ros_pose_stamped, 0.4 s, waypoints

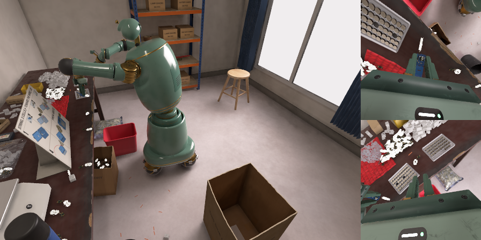R 603 -3 866, 70 9 -71, 12 -99 0, 14. L 565 199 787, 5 11 -99, -88 47 0, 21. Base. Camera -431 1236 1450, 20 -78 -59, -97 -24 0
right_pose: {position: {x: 0.6028, y: -0.0028, z: 0.8660}, orientation: {x: -0.922, y: -0.057, z: -0.383, w: 0.025}}
right_gripper: {position: 0.0137}
left_pose: {position: {x: 0.5654, y: 0.1993, z: 0.7869}, orientation: {x: -0.512, y: 0.857, z: 0.032, w: 0.051}}
left_gripper: {position: 0.0209}
base: {forward: 0.0000, left: 0.0000, turn_left: 0.000}

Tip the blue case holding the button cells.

left_pose: {position: {x: 0.5654, y: 0.1993, z: 0.7888}, orientation: {x: -0.511, y: 0.856, z: 0.042, w: 0.067}}
left_gripper: {position: 0.0149}
base: {forward: 0.0000, left: -0.0001, turn_left: 0.000}
